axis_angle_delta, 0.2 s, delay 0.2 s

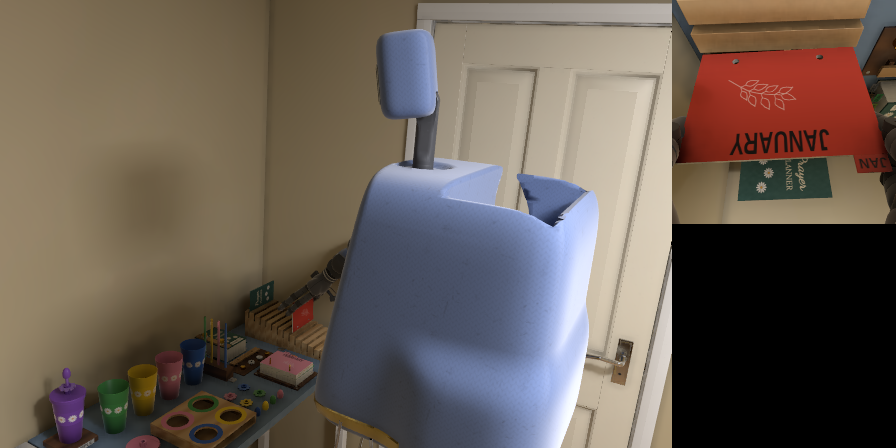R 792 -741 156, 65 2 -76, 5 100 7, 146, tips 0 -86 174, 15 73 177, -15 93 176. Base. Camera -346 992 1034, 48 -84 -26, -86 -51 6

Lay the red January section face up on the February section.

position: -2.2 4.3 4.1; rotation: 0.52 0.61 -0.60 18.3; gripper: 12.9; thumb: 0.0 2.1 0.6; index: 0.0 -1.3 0.2; middle: 0.0 0.0 0.0
